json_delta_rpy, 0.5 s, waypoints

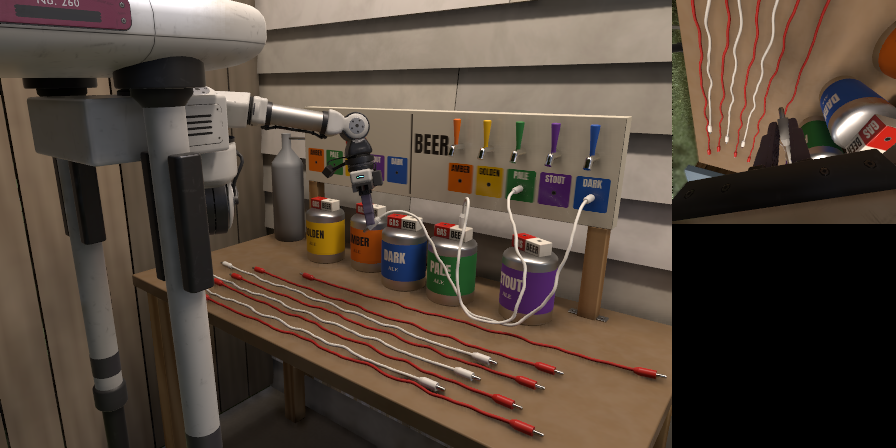R 725 25 216, -1 -24 -97, 82 55 -14, 14. Base. Camera -215 -724 539, 71 65 -27, 67 -74 -1

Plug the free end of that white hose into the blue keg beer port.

{"arm": {"position": {"x": -85.7, "y": 0.6, "z": -120.4}, "rotation": {"roll": 30.9, "pitch": 27.6, "yaw": -7.8}, "grip": 0.00}, "base": {"forward": 0.1, "left": 0.0, "turn_left": 0.0}}
